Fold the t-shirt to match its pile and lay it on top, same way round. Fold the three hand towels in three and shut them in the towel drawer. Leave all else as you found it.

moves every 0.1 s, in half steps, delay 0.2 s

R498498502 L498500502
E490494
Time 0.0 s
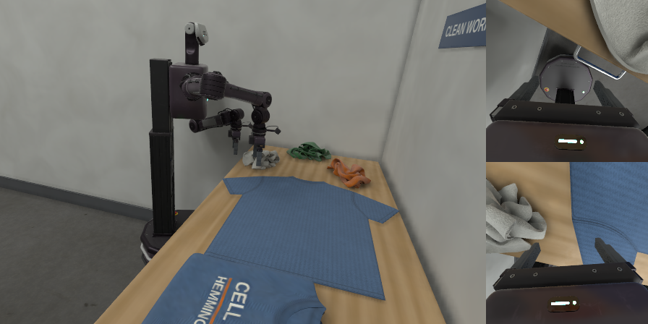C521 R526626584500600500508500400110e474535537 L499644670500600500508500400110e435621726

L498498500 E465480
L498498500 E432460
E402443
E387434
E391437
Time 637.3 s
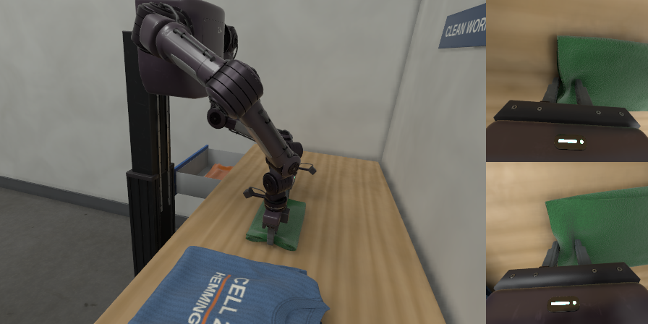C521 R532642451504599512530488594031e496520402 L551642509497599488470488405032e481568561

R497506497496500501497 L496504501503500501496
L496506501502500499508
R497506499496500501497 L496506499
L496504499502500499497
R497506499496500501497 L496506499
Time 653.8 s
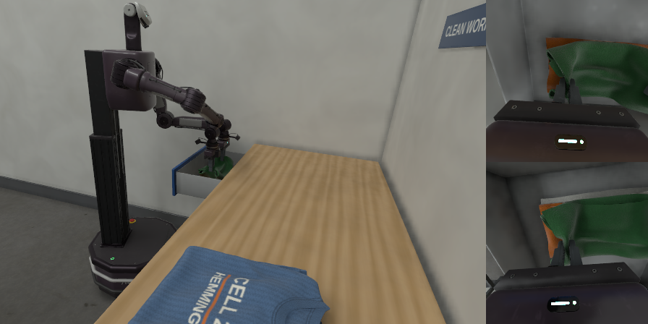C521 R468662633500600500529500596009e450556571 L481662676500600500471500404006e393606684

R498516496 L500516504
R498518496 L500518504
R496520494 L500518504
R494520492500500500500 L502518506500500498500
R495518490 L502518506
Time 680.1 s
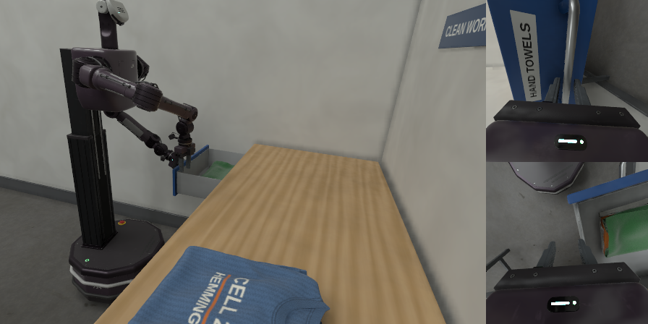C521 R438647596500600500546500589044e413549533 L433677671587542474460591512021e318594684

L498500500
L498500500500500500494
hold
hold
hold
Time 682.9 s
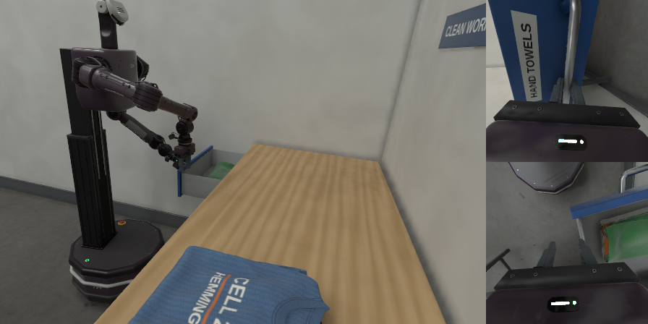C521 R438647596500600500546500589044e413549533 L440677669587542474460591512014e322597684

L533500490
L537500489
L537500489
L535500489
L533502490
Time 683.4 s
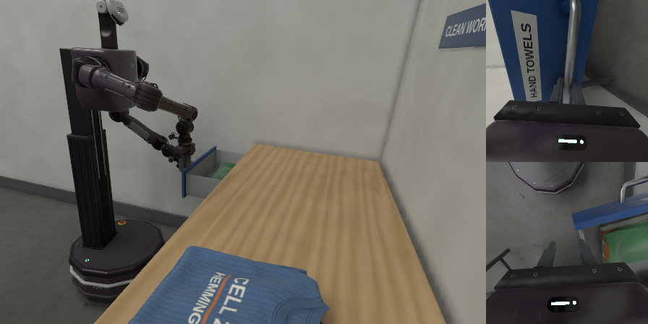C521 R438647596500600500546500589044e413549533 L447677667587542474460591512014e327600683

L533502490
L533502490
L533502490
L535502489
L535502489
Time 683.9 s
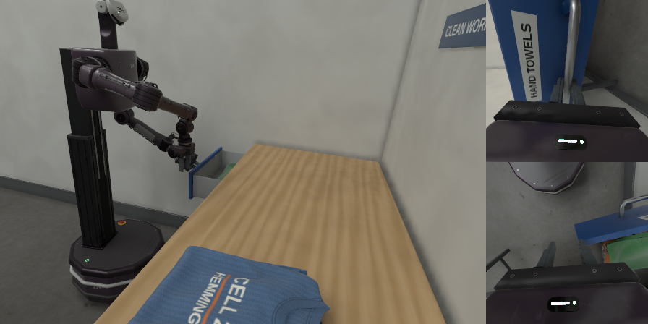C521 R437647596500600500546500589044e413549533 L456677664587542474460591512014e334603682

L533502490
L533502490
L533502490
L533502490
L533502490
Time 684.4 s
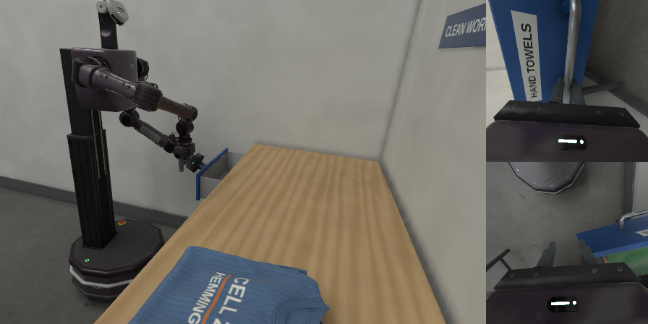C521 R438647595500600500546500589044e413549533 L466677661587541474460591512014e342606681

L533502490
L533502490
L533502490
L533502490
L533502490
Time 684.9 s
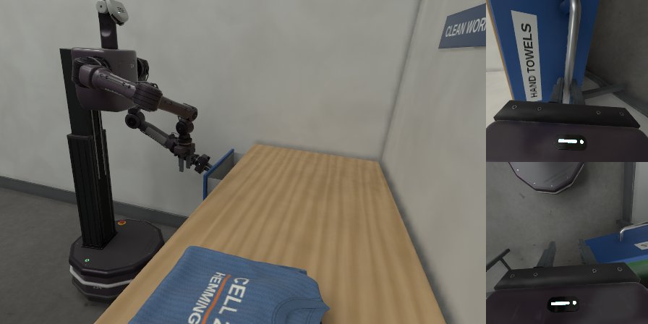C521 R438647595500600500546500589044e413549533 L476677658587541474460591512014e351608680

L533502490
L533502490
L533502490
L533502490
L533502490
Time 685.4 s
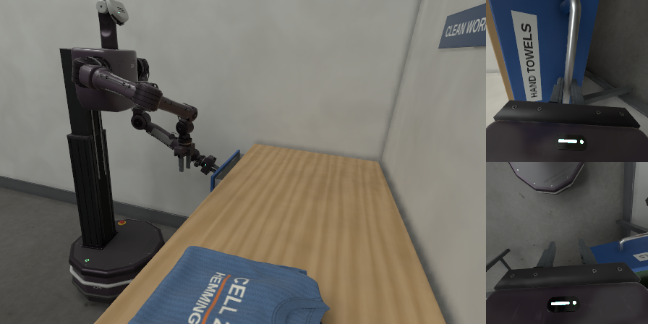C521 R438647595500600500546500589044e413549533 L485677656587541474460591512014e360608678

L531502490
L529502490
L525502493
L517502494
L510502497
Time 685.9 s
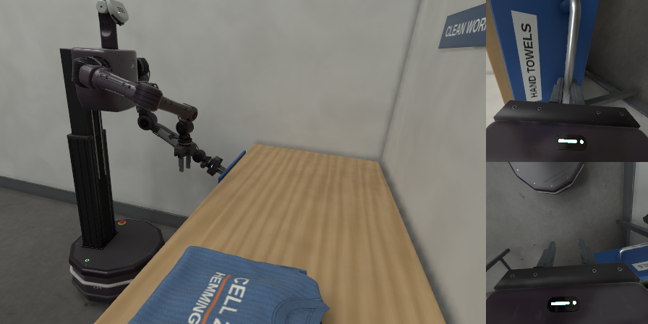C521 R438647595500600500546500589044e413549533 L495677653587541474460591512014e370608676

hold
hold
hold
L500502500
L502502498
L506502497
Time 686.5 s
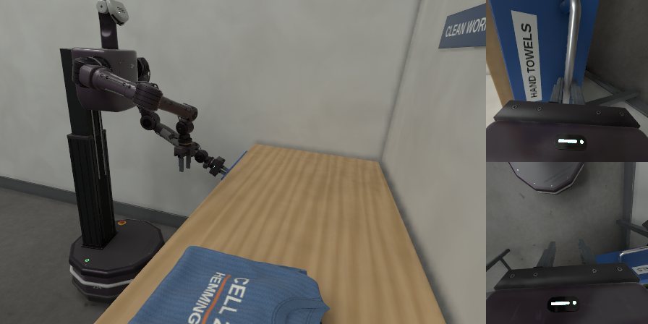C521 R438647595500600500546500589044e413549533 L498677652587541474460591512014e373607676

L508502497
L508502497
L508502497
L510502497
L510502497
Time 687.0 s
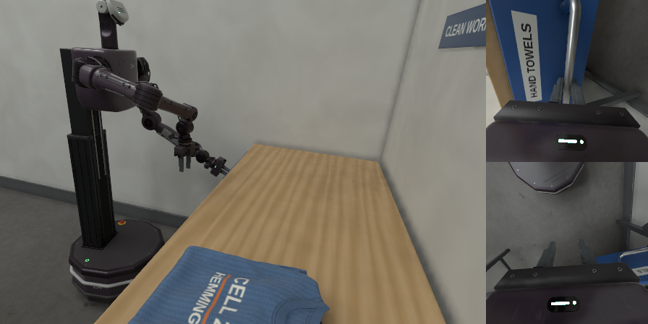C521 R438647595500600500546500589044e413549533 L500677652587541474460591512014e375607676

L508502497
L508502497
L508502497
L507502495
L509502495
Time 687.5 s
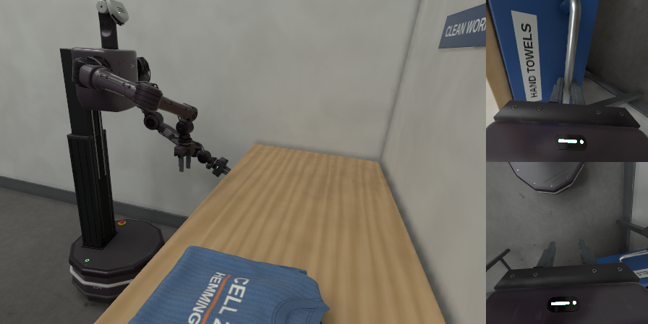C521 R438647595500600500546500589044e413549533 L502677651587541474460591512014e378606675

L509502495
L508502497
L508502497
L507502495
L507502495
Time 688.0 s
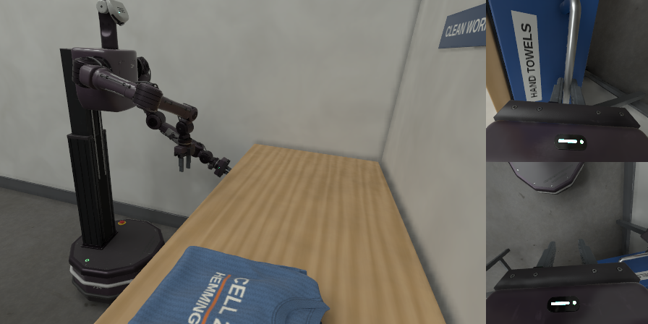C521 R438647596500600500546500589044e413549533 L505677650587541474460591512014e381605674

L507502495
L507502495
L513502494
L517502494
L500500500
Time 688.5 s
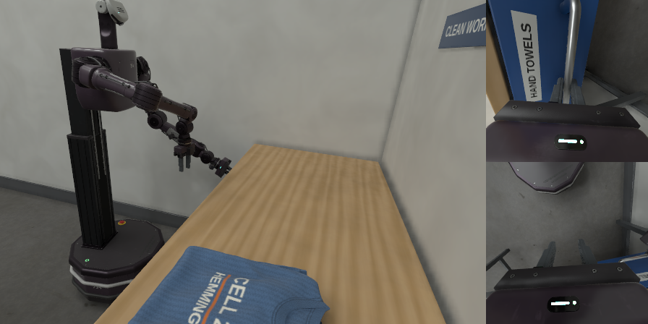C521 R437647596500600500546500589044e413549533 L507677650587542474460591512014e384604674

L498500498
hold
hold
hold
hold
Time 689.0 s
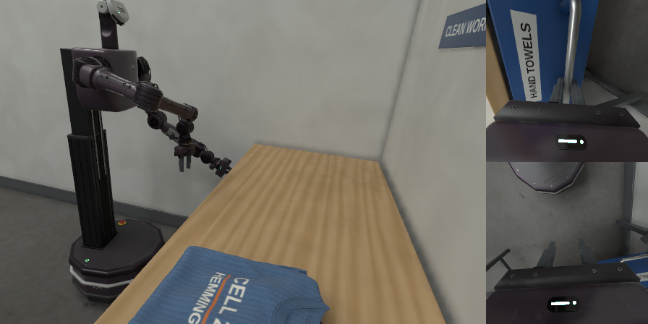C521 R438647596500600500546500589044e413549533 L507677650587542474460591512014e383605674

L498498500
hold
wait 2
L498498500500500500524
hold
hold
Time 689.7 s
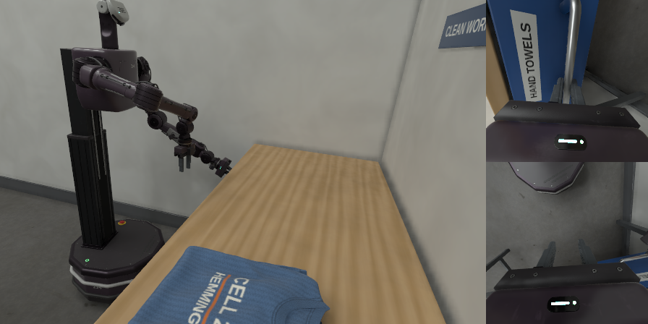C521 R438647595500600500546500589044e413549533 L507677650587542474460591512014e383605674

hold
hold
hold
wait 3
L496496499
L486492502
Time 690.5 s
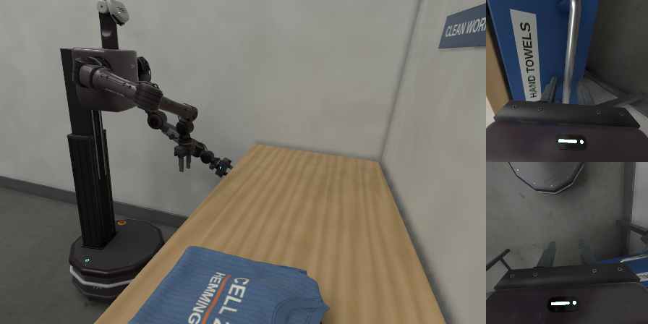C521 R438647596500600500546500589044e413549533 L507677650587542474460591512038e383605674

L472488506
L459482511
L453476512
L451474514
L451472514
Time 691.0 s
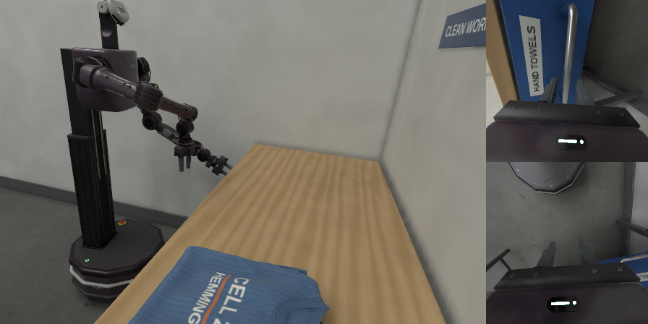C521 R438647596500600500546500589044e413549533 L500674651587542474459591512038e375607676

L451472514
L454472516
L454472516
L453470514e450496506
L453470514e450494504
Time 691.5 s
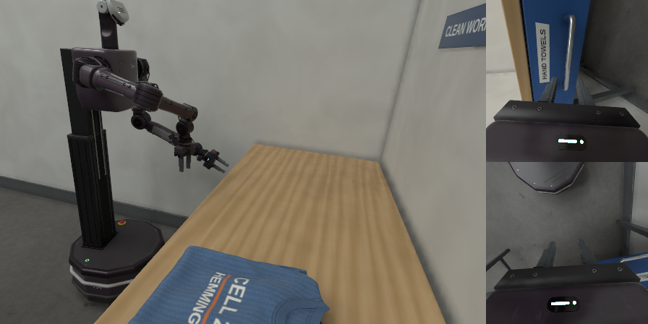C521 R438647596500600500546500589044e413549533 L487667655587542474459591512038e358608680

L455470514
L457472514
L463472513
L471476510
L479482507
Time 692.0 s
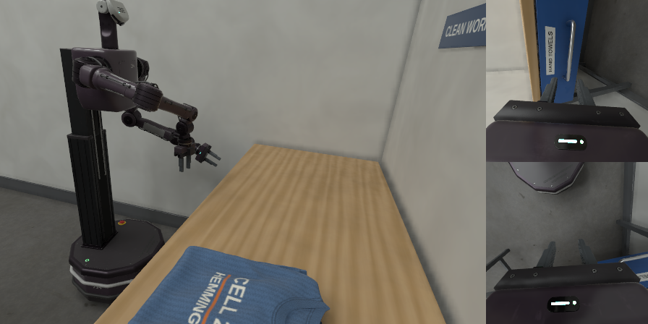C521 R438647596500600500546500589044e413549533 L475659659587542474459591512038e343606683

L488490504
hold
hold
hold
hold
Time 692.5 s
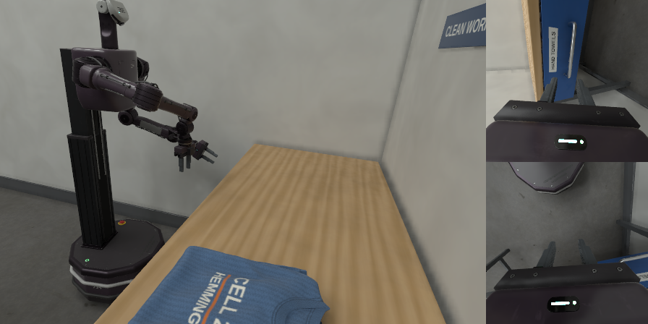C521 R438647596500600500546500589044e413549533 L471656661587542474460591512038e338604685

hold
hold
hold
hold
hold
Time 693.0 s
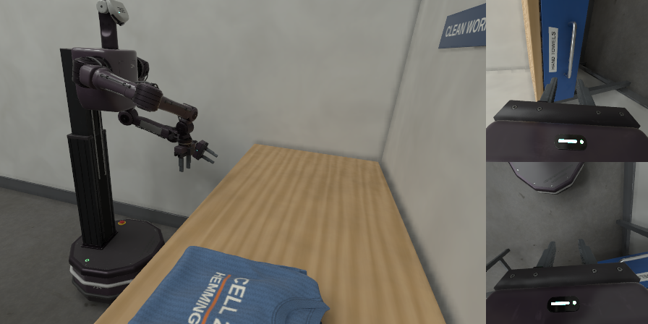C521 R438647596500600500546500589044e413549533 L471656661587542474460591512038e338604685

done
